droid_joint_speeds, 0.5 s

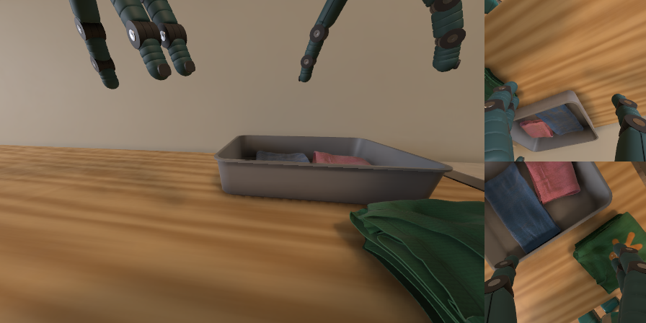R joints 150 77 -103 126 -72 88 30, 416 -208 236, 18 -19 -96, -73 -68 0, 126, tips 0 -75 145, 12 74 146, -12 74 146. L joints 146 68 -97 126 -69 66 127, 404 71 220, 17 -19 -97, 73 68 0, 126, tips 0 75 145, 12 -74 147, -12 -74 147. Torso joints 407. Base. Head -9 17. Camera 191 -14 181, 94 -14 -30, -15 -99 0

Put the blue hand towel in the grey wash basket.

done
